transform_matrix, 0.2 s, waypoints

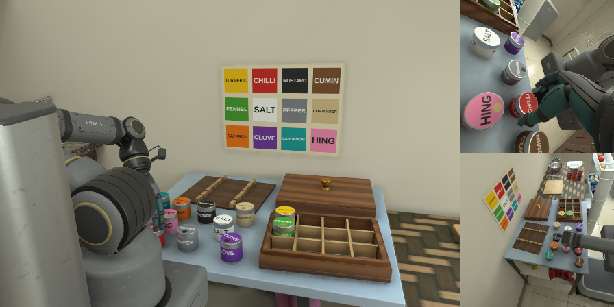R 322 92 74, 0 0 -100, -70 -71 0, 68, tips 13 -1 105, 18 80 106, 3 79 105. Base. Camera -365 -323 478, 91 29 -30, 29 -95 -3
matrix: 0.713 -0.702 0.001 0.322 -0.702 -0.713 0.003 0.092 -0.002 -0.003 -1.000 0.074; gripper: 0.068; thumb: 0.013 -0.001 0.105; index: 0.018 0.080 0.106; middle: 0.003 0.079 0.105
base: 0.000 0.000 0.000

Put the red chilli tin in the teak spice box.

matrix: 0.713 -0.701 0.001 0.321 -0.701 -0.713 0.003 0.092 -0.001 -0.003 -1.000 0.061; gripper: 0.066; thumb: 0.013 0.001 0.105; index: 0.018 0.078 0.106; middle: 0.003 0.076 0.105
